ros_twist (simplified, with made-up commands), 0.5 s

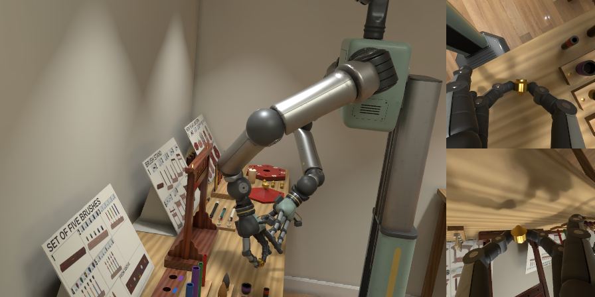R 324 31 57, 57 49 -66, -56 82 12, 20, tips 0 -22 144, 23 84 143, 0 16 146, -23 79 145. L 322 250 57, -39 18 -91, 51 86 -5, 20, tips 0 20 145, 23 -82 144, 0 -17 147, -23 -82 144. Base. Camera 283 1555 743, 13 -96 -25, -98 -16 9

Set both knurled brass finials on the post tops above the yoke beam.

right_twist: {linear: {x: 0.020, y: -0.004, z: 0.138}, angular: {x: 0.71, y: 0.33, z: -0.61}}
right_gripper: {position: 0.005}
right_thumb: {thumb_x: 0.000, thumb_y: 0.000, thumb_z: 0.000}
right_index: {index_x: 0.000, index_y: 0.000, index_z: 0.000}
right_middle: {middle_x: 0.000, middle_y: 0.000, middle_z: 0.000}
right_ring: {ring_x: 0.000, ring_y: 0.000, ring_z: 0.000}
left_twist: {linear: {x: 0.058, y: 0.005, z: 0.171}, angular: {x: -0.32, y: -0.25, z: -0.08}}
left_gripper: {position: 0.005}
left_thumb: {thumb_x: 0.000, thumb_y: 0.000, thumb_z: 0.000}
left_index: {index_x: 0.000, index_y: 0.018, index_z: 0.007}
left_middle: {middle_x: 0.000, middle_y: 0.000, middle_z: 0.000}
left_ring: {ring_x: 0.000, ring_y: 0.004, ring_z: 0.002}
cmd_vel: {linear: {x: 0.000, y: 0.000}, angular: {z: 0.000}}
